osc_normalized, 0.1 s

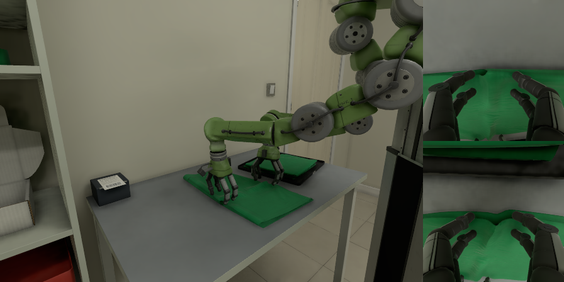R 351 -180 831, 5 11 -99, -89 46 0, 65, tips 19 -41 147, 18 41 147, -18 41 147, -18 -41 147. L 518 -9 832, -6 -10 -99, 73 -68 2, 66, tips 18 41 147, 18 -41 147, -18 -41 147, -18 41 147. Base. Camera 396 747 1232, 20 -95 -24, -98 -20 -2

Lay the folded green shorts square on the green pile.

[0.007, 0.005, -0.009, 0.000, 0.000, 0.000, -0.05, 0.000, 0.000, 0.000, 0.000, 0.000, 0.000, 0.000, 0.000, 0.000, 0.000, 0.000, 0.000, -0.001, -0.002, -0.014, 0.000, 0.000, 0.000, -0.05, 0.000, 0.000, 0.000, 0.000, 0.000, 0.000, 0.000, 0.000, 0.000, 0.000, 0.000, 0.000, 0.000, 0.000, 0.000]
